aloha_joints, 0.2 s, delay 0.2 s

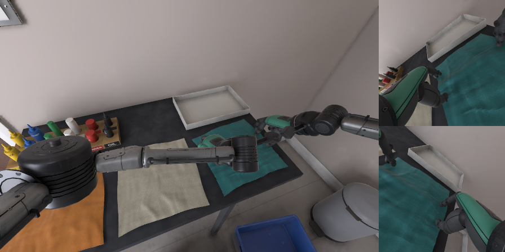R joints 57 86 -76 111 67 -31 21, 461 -346 28, -1 5 -100, 97 26 0, 48, tips 14 32 124, 21 86 129, 4 106 126, -10 42 60, -22 40 55. L joints 70 -4 -94 89 27 -99 109, 411 -149 30, 3 -4 -100, -96 -28 -1, 59, tips 15 -33 124, 21 -106 124, 4 -106 125, -10 -40 66, -21 -39 60. Torso joints 259. Base. Head -9 41. Camera 130 -13 511, 67 -11 -74, -15 -99 2
[1.216, -0.062, -1.633, 1.560, 0.472, -1.723, 1.903, 0.61, 0.015, -0.033, 0.124, 0.021, -0.106, 0.124, 0.004, -0.106, 0.125, -0.010, -0.040, 0.066, -0.021, -0.039, 0.060, 1.002, 1.494, -1.331, 1.940, 1.175, -0.548, 0.362, 0.50, 0.014, 0.032, 0.124, 0.021, 0.086, 0.129, 0.004, 0.106, 0.126, -0.010, 0.042, 0.060, -0.022, 0.040, 0.055, 0.259, 0.000, 0.000, 0.000, -0.149, 0.721]

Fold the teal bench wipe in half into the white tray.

[1.194, -0.065, -1.651, 1.565, 0.455, -1.724, 1.922, 0.61, 0.015, -0.032, 0.124, 0.021, -0.107, 0.124, 0.004, -0.107, 0.125, -0.010, -0.040, 0.066, -0.021, -0.039, 0.060, 0.989, 1.484, -1.338, 1.929, 1.155, -0.531, 0.373, 0.56, 0.014, 0.033, 0.124, 0.020, 0.099, 0.126, 0.004, 0.107, 0.126, -0.010, 0.042, 0.060, -0.021, 0.040, 0.055, 0.259, 0.000, 0.000, 0.000, -0.151, 0.720]
